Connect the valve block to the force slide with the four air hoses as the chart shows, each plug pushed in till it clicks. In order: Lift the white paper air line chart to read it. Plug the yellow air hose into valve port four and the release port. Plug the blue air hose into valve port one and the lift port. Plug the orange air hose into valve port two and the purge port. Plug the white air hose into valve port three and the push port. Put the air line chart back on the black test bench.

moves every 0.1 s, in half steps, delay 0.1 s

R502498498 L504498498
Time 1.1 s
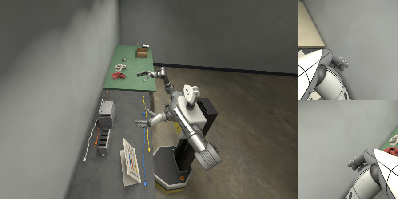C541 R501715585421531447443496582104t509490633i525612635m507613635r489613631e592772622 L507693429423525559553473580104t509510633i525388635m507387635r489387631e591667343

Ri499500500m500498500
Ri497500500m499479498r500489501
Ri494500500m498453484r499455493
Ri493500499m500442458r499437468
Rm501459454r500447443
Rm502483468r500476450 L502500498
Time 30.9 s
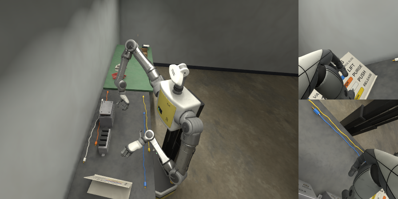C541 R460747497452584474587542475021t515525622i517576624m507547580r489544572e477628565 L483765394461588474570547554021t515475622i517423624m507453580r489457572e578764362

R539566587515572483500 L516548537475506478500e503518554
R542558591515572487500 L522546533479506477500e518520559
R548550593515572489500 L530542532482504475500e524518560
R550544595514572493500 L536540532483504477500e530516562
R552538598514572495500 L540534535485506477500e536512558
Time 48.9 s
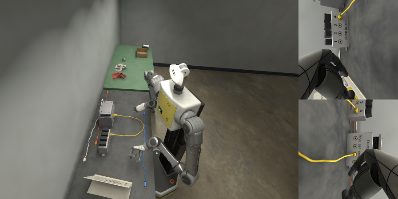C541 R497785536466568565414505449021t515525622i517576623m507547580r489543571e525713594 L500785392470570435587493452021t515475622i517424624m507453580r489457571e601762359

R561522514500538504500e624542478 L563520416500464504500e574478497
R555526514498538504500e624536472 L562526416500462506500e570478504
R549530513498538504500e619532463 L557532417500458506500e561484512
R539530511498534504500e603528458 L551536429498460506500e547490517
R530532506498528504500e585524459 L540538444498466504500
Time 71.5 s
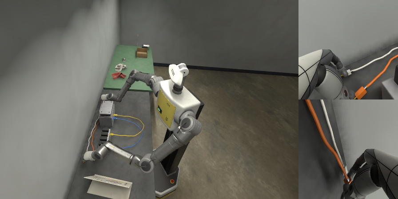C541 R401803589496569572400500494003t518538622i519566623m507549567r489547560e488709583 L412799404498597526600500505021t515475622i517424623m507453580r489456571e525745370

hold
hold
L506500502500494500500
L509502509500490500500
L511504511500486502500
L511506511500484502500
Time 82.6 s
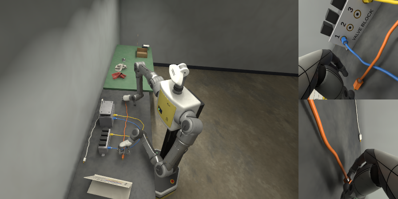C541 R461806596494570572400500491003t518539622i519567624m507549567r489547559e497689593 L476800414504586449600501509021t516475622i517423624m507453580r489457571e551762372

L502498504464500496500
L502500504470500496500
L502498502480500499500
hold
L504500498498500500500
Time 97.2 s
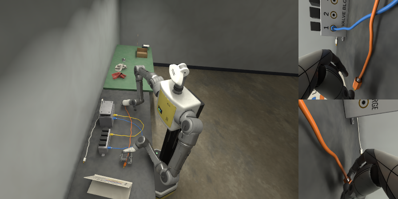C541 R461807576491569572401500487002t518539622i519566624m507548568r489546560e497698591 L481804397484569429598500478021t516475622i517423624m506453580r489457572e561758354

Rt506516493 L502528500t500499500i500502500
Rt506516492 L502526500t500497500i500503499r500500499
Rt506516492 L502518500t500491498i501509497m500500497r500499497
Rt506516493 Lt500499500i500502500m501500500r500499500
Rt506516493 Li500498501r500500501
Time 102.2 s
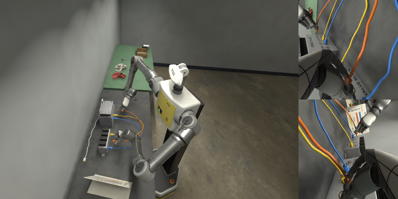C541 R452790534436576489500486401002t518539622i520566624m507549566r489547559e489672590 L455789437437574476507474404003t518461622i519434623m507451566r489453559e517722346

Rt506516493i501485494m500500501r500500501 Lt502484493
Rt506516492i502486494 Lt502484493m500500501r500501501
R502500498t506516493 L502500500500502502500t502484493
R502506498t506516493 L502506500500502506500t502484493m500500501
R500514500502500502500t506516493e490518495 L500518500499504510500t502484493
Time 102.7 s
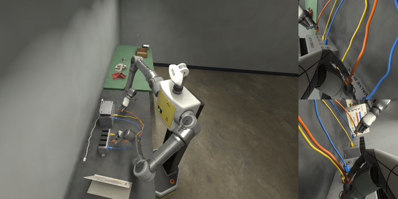C541 R452790533436576489500486401003t518539622i518566624m507549567r489547559e489673590 L455789437436573476507474404003t518461622i520434623m507451567r489453560e517722346

R496524500502500504500t506516493m500499501 L498528500499504514500t502484493
R492528497t506516493 L494530500499504514500e515530511
R488528499t506516493 L488530499t502483492i502516492e507522514
R486520497500500502500t506516493 L486524501500502504500t502484493i501515493e503514514
R486510497t506516493 L488512499t502484493
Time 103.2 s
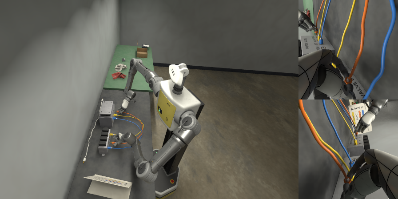C541 R448797533434575489500486401002t518539622i518566624m507548568r489547559e487680589 L452797437429567477506474404003t518461622i519434623m507451567r489453560e521730349

R490502497t506516493 L490504499t502484493
R492498499t506516493 L492500497t503484493
R494498500t506516493 L494496498t503484493
R494498498t506516493r500499501 L494496498t503484493
R494498498t506516493 L494498500
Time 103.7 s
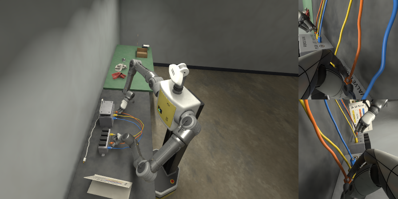C541 R445798533434575489500486401002t518539622i518566624m507548568r489547560e486681588 L449798437429566478506474404003t518462622i518434623m507451567r489453560e520729350

R494498500t506516493 L494498500
Rt506520491i503482492 L496498500
R498498498t506523489i504479489 Lt502482492i503516492
R498498498t507526486i505476486 Lt503479490i504519490
Rt507529484i506473484 Lt504475488i505522487
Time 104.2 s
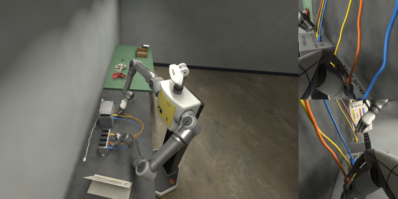C541 R445798534434575490500486401002t518539622i520566624m507548568r489546560e486681588 L448798437429566477506474404003t518462622i518434623m507451567r489453560e520729350

Rt508532482i505470481 Lt504472486i505525485
Rt508533481i507469480 Lt504469484i506528483
Rt508534480 Lt505466481i507530480
R496498498 L498498500t505466481
R490498497 L492498499t505467481
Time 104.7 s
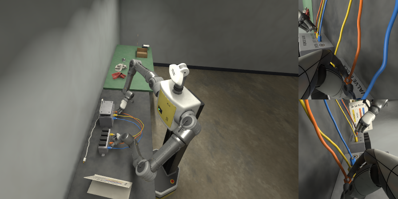C541 R445798533434575490500486401002t518539622i518566623m507548568r489546560e486681588 L448798437429566477506474404003t518461622i519434623m507451567r489453560e520729350

R484498499 L486498499t505467481
R480498499 L482498499t505467481
R480500497 L480498499t505467481
R478498497 L480498499t505467481
R474498496 L476500498t505467481
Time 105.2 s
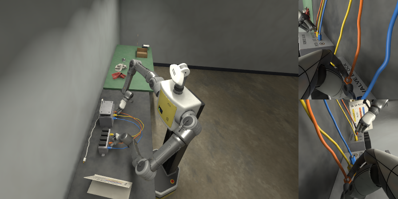C541 R443798533434575490500487401002t518539622i518566623m507548568r489546560e485682588 L446798437429567478506474404003t518461622i519434623m507451567r489453560e519728351

R472500496 L474500498t504467482i507531479
R472502496t504533482i507469479 L474498498t504467482
Rt504533482 Lt504467482
Rt504533482 Lt504467482
R480500497t504533482 Lt504467482
Rt504533482 Lt504467482
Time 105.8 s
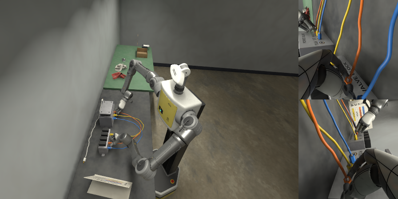C541 R441798533434575490500486401002t518539621i519566623m507548568r489546560e484682587 L444798437429567478506474404003t518462622i519435623m507451567r489453560e518728352

R486500497t504533482 L488498499t504467482
R496498498t504533482 L496498500t504467482
R504498498t504533482 L504498498t504467482
R508498499t504533482 L508498499t504467482
R510498499t504533482 L510498499t504467482
Rt504533482 Lt504468483i506529481
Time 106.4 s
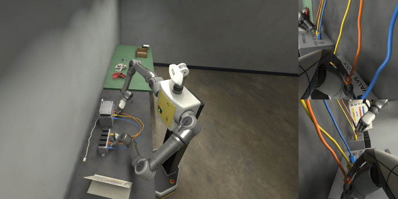C541 R441798533434574490500486401002t518539622i519566623m507548568r489546560e485681588 L445798437429566477506474404003t518462622i519435623m507451567r489453560e519729351

Rt504533482 Lt504468483
Rt504533481 Lt504467481i507531479
Rt504533481 Lt504467481
Rt502518492i503482491 L506498500t502482492i503517491
R506498498t500500501i500499500 Lt500501500i500501500
Rt500499500i500501500 L504498500i500499500
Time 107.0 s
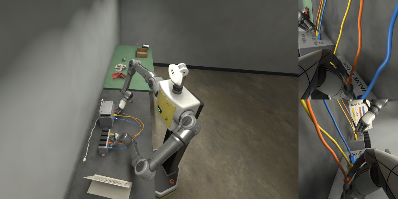C541 R442798533434574490500486401002t518539622i518566623m507548568r489546560e485681588 L445798437429566477506474404003t518462622i519435623m507451567r489453560e519729351

Lt500501500
R504494498t500500499i500501499 L504492498i500499500
R504486498t500499499 L506484498t500501500
R508474499t499495500i500504500m500500501 L510472499t499505499i500496499m500500501
R514466499t499493500i500505501m500499506r500498505 L516462499t499506499i500495499m500501506r500502505
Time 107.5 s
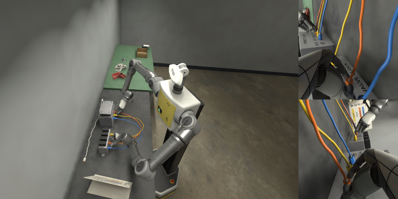C541 R442797533434575490500486401006t517536622i518568623m507548568r489546560e485680588 L445797437429566477506474404006t517463623i518431624m507451567r489453560e519728351

R520456501500502500500t499495500r500499506 L518450497502496500500t500504500i500497500
R524446506t499494500i499505500m500500507r500499506 L518442497504492498500t499504500i499496500m500500506r500501506
R523438512500508500500t499494500i499505500m500500506r500499505 L510440495510484493500t499507500i499495500m499501506r500501506
R519432523502520500500i499503500m500500505r500499505 L493442488519474489500t499506500i499496500m499501505r500501506e493480488
R508428535504528500500m500499503 L477444483523466487500m500501504
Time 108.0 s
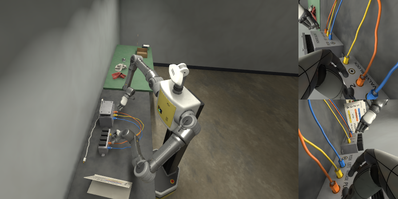C541 R447785535434575492497487401018t516527622i518576623m507548576r489544568e489668590 L449784436432569476512478403017t516471622i518425623m507452575r489456567e518723346

R495428542504534500500m500500502 L467448478525464486500m500500503
R481434547504538500500 L462452473525464486500
R469448552504540500500 L458458471525464486500
R457458553504540502500 L454466469527462486500
R449470553506540502500 L452472467527462486500
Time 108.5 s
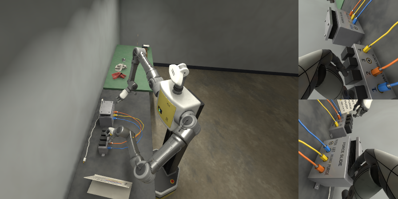C541 R442766549437576519462491408021t515525622i517577623m507547580r489544571e494647588 L439770429453585475545498411021t515475622i517423623m507453580r489456571e517719344

R441482552506540500500 L452476465525464486500
R435492552506540500500 L450482463525464486500
R433502552506538500500 L448492463525462488500
R433510550506538502500 L448500461525462488500
R433518548506538502500 L448506461525464488500e491506517
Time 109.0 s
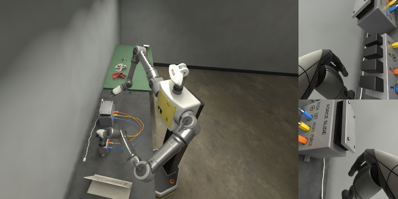C541 R427764563448575541434496425021t515525622i517577623m507547580r489544571e494648588 L427767421472594483571508430021t515475622i517423623m506453580r489456571e517720345

R435526548506538500500 L450512463525464488500
R437534546506538500500 L450522463525464486500
R439540544506538502500 L454532465525464486500
R443548540506538502500 L458540465525462488500
R448556537506536500500e459590483 L462548468525462488500
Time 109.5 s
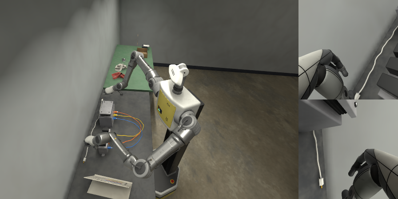C541 R409772577466573560412498453021t515525622i517577623m507547580r489544571e488663589 L413772411489599500591510461021t515475622i517423623m506453580r489456571e515723351

R454564529506536500500e454592475 L464558470525464488500
R459570521506536502500 L468568472525464488500
R467572514506530500500 L475574478523466489500
R476564506504518500500 L485570485516474493500
R484550501502508502500 L493556490508486497500
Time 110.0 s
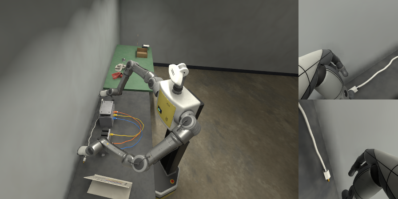C541 R398790586489570570401501483021t515525622i517577623m507547580r489544571e479686583 L404789405499598522600502495021t515475622i517423623m506453580r489456571e513729362

R492536497 L496540494502494500500
R498520496 L500524496
R500506498
hold
hold
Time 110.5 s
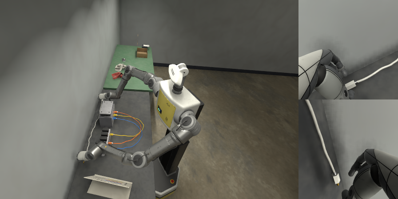C541 R395799586491569571401500487021t515525622i517577623m507547580r489544571e477695580 L402799403499597526600500502021t515475622i517423623m506453580r489456571e512732369

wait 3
L504496500
hold
L504498500
L504498500
hold
R498502500500502500500 L500502498
R488510501 L490510497500498500500
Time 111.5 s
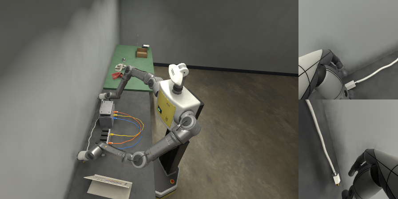C541 R395799586491569571401500487021t515525622i517577623m507547580r489544571e477695580 L402799403499597526600500502021t515475622i517423623m506453580r489456571e512732369

R484520501500502500500 L486520499500496500500
R486532499500504500500 L490530499500496500500
R492534499 L494534498500496500500
R500530500 L500530498
R504522500t500501500i500499500 L504522498
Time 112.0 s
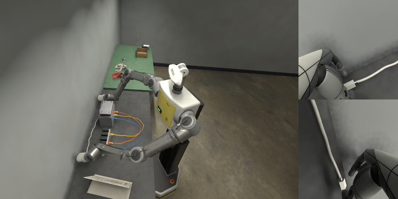C541 R391806587493570571401501490021t515525622i517577623m507547580r489544571e475703576 L398806403499596526600500505021t515475622i517423623m506453580r489456571e508730378

R504514498t501506499i501494499m500500499r500500499 L506514500t501494499i501506499m500500499r500500499
R502508496t500501500i500499500m500499500r500499500 L506506500t500499500i500501500m500501500r500500501
R502502498t501506499i501494499m500500499 L504500500t500496499i500504499m500500499r500500501
Rt500498501i500502501m500500501 Lt500502501i500499501m500500501r500500501
hold
